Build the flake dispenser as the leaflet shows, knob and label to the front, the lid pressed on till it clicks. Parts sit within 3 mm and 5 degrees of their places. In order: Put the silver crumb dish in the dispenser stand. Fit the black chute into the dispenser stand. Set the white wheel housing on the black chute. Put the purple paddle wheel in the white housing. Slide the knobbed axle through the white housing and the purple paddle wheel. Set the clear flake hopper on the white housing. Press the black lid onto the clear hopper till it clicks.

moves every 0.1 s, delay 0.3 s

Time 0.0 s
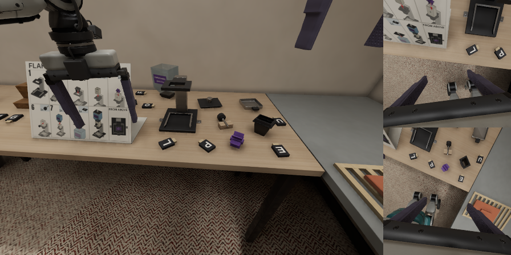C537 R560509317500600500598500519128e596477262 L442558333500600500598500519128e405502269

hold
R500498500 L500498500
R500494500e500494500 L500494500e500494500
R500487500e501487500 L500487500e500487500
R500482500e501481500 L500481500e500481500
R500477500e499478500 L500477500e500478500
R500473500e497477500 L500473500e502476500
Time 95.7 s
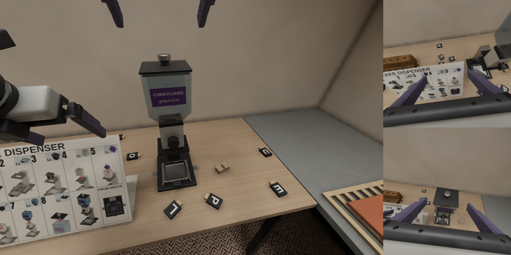C537 R486501329485569571598501519128e567480283 L426559320489583555598500520128e375508237

hold
hold
hold
hold
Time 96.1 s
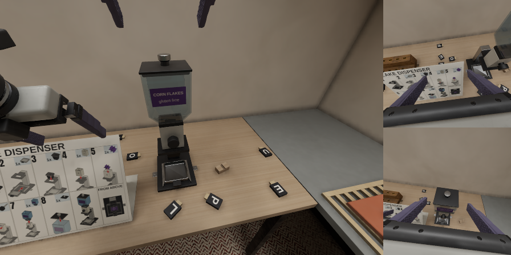C537 R486501329485569571598501519128e567480283 L426559320489583555598500520128e375508237

done
